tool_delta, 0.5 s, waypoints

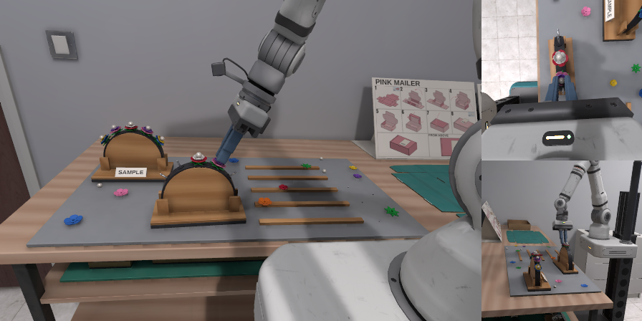R -25 214 500, -45 89 -7, -16 0 99, 11. Base. Camera 367, 2 41 91, 100 -5 0

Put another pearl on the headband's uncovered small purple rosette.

R500500501499500500506 B500500500
